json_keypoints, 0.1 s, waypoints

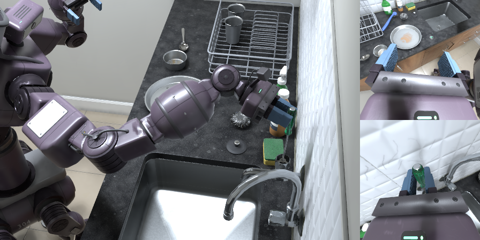R 618 -840 410, 42 -87 -26, -90 -43 0, 21. L 491 35 316, 24 -90 -37, -97 -21 -11, 94. Camera -43 -1399 1210, 38 61 -69, 83 -56 -3
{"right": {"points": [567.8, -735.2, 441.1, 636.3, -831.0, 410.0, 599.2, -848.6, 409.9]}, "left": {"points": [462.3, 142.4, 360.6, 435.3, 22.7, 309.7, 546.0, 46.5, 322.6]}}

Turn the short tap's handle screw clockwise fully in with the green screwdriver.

{"right": {"points": [589.5, -731.0, 436.6, 628.5, -840.3, 404.1, 608.3, -845.5, 404.1]}, "left": {"points": [462.5, 141.5, 360.6, 436.2, 22.0, 308.7, 546.7, 45.8, 323.3]}}
